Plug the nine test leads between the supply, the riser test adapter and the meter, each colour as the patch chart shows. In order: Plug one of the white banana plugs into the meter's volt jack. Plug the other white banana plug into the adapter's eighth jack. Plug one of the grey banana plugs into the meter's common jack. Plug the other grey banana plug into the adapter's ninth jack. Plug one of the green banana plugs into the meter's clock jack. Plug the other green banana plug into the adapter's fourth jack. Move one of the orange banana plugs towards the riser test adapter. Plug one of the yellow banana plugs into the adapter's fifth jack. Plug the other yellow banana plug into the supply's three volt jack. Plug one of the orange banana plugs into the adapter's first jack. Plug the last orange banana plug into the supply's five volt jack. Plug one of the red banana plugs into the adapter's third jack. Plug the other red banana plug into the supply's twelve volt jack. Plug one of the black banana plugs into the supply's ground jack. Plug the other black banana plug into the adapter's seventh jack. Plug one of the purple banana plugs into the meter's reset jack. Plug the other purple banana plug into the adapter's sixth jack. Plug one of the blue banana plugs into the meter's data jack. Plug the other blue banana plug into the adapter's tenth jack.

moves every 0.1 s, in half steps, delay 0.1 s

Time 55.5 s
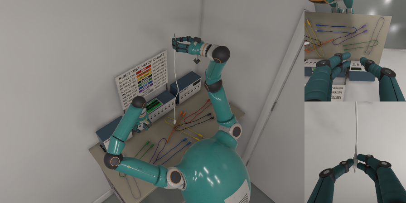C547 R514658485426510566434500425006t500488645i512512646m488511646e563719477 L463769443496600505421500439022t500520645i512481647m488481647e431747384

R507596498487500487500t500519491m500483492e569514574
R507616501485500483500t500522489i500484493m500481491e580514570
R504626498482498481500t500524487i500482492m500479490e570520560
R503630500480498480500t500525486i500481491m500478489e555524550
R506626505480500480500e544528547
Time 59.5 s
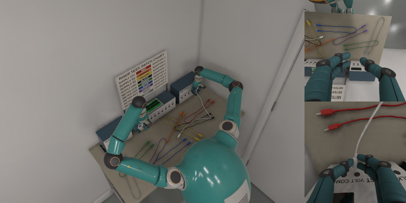C547 R563843580498600502423500436006t500488645i512512646m488510646e617781526 L463769443496600505421500439022t500520645i512481647m488481647e431747384

R494506501502484501500
R499502502500494500500
R499500504
R496500505
R494500508
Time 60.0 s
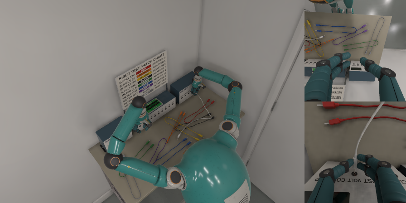C547 R561844580498600502428500430006t500488645i512512646m488510646e615781526 L463769443496600505421500439022t500520645i512481647m488481647e431747384

R493500509
R491500511
R490500513
R489498511
R486498515t500521489i500484493m500483492
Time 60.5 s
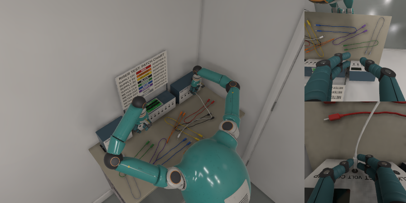C547 R560844583498600501428500430006t500488645i512512646m488511646e612782528 L463769443496600505421500439022t500520645i512481647m488481647e431747384

R488500516502498501500t500523488i500482492m500481491
R486498517t500525485i500480490m500479489
R484498518500502500500
R480498520500504500500t500526485i500480491m500479490
R484498518503502502500i500480491
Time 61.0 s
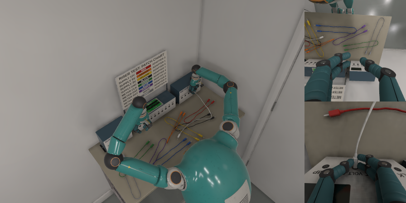C547 R558844585500600500428500431006t500489645i512513646m488511646e607784529 L463769443496600505421500439022t500520645i512481647m488481647e431747384

R486498515508498506500
R486498515506498505500
R486498515503500502500
R491498508
R496498502
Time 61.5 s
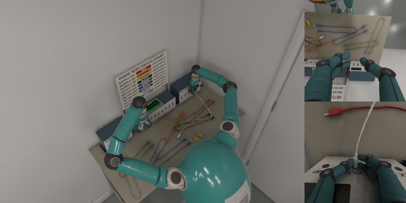C547 R558844585499600502428500430006t500489645i512513646m488511646e608783529 L463769443496600505421500439022t500520645i512481647m488481647e431747384

R497498500
R498498499
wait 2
Rt500519490i500485494m500484493
Rt500507497i500495498m500494498
Rt500499500i500501500m500501500
Rt500498500i500502500m500502500
